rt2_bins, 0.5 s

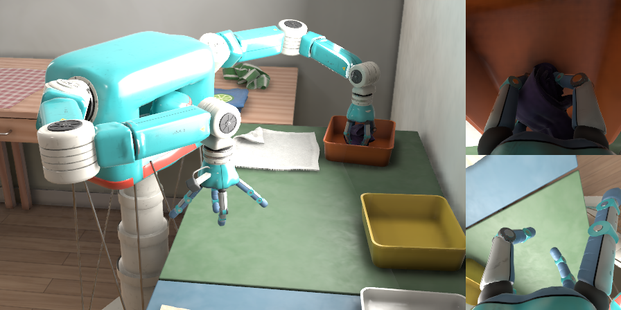R 417 -218 924, 0 1 -100, -71 70 1, 38, tips 0 -26 123, 96 0 109, 0 26 123, -96 0 108. L 438 511 827, 1 -1 -100, 59 81 0, 30, tips 0 26 123, 18 0 123, 0 -18 123, -18 0 123. Base. Camera 1021 -1099 1545, -49 76 -42, 84 54 0

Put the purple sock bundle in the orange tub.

0 128 128 128 128 128 128 178 128 128 128 128 128 128 128 128 128 128 128 128 128 128 128 128 128 128 79 128 147 128 155 128 129 128 101 129 102 128 129 128 128 128
